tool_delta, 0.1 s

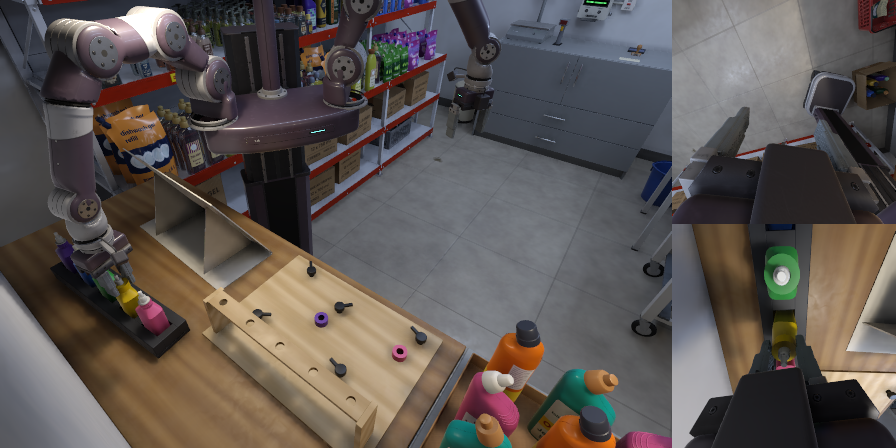R -482 631 551, 1 100 0, 42 -1 91, 33. L 384 467 1006, 0 100 0, -93 0 -36, 94. Base. Camera 762, 0 64 77, 100 -1 0

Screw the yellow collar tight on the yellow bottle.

R500500500500501557493 L500500500
